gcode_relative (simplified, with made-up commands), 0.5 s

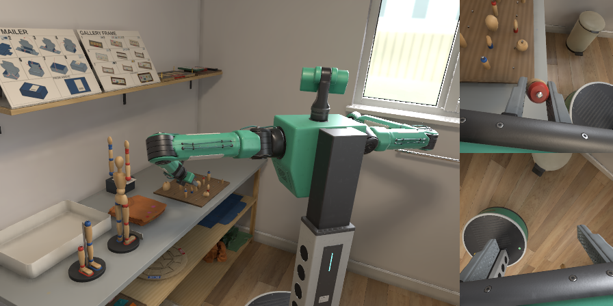R 419 -457 279, 0 0 -100, 0 -100 0, 110. L 416 441 169, 48 -58 -66, -77 -63 0, 26. Base. Camera -1159 783 927, 89 -30 -34, -30 -95 6

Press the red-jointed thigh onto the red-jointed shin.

T2 G91 G1 X-106.8 Y55.4 Z2.1 A-2.2 B-2.1 C1.6 S0.7
